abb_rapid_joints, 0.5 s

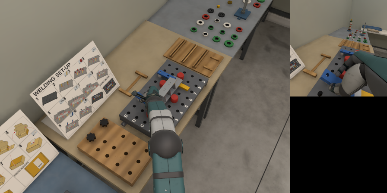R joints -9 61 70 1 49, 816 153 962, 24 50 -83, 88 -47 -2, 12, tips 15 25 124, 16 60 124, 7 45 63. Torso joints 719. Base. Camera 13 74 2050, 60 5 -80, 9 -100 0
MoveAbsJ [-8.8,60.8,70.4,1.5,48.9], vmax, fine, tool0;
g_MoveTo 12.1;
Set_thumb [15.0,25.1,124.0];
Set_index [16.0,59.7,124.0];
Set_middle [6.8,44.7,63.0];
Set_torso [719.5];
Set_base [0.0,0.0,0.0];

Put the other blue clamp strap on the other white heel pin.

MoveAbsJ [-7.3,66.9,61.2,2.8,53.3], vmax, fine, tool0;
g_MoveTo 0.0;
Set_thumb [17.5,51.2,115.9];
Set_index [20.5,37.1,113.4];
Set_middle [6.8,44.8,63.1];
